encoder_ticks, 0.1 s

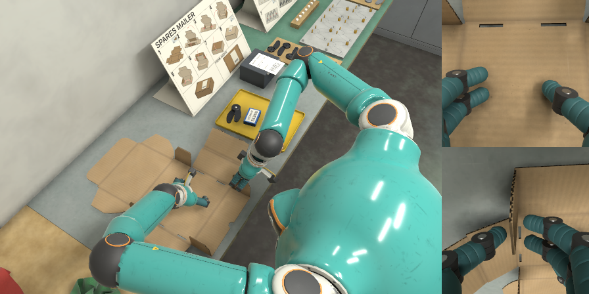R joints 79 53 -79 138 54 -88 12, 347 -110 866, 32 2 -95, -3 100 1, 17, tips 0 -18 145, 12 16 147, -12 16 147. L joints 99 44 -110 100 100 -18 64, 452 -18 822, 8 -59 -80, -100 -1 -9, 53, tips 0 36 145, 12 -35 146, -12 -34 146. Torso joints 468. Base. Camera 35 472 1881, 33 -51 -79, -84 -54 -1
2947,2651,1147,3621,2658,1044,2185,17,0,-18,145,12,16,147,-12,16,147,3170,2554,800,3188,3190,1847,2774,53,0,36,145,12,-35,146,-12,-34,146,468,0,0,2048

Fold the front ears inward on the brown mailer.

2949,2653,1149,3621,2660,1044,2184,17,0,-18,145,12,16,147,-12,16,147,3170,2547,791,3183,3180,1852,2783,57,0,38,147,12,-35,146,-12,-36,146,468,0,0,2048
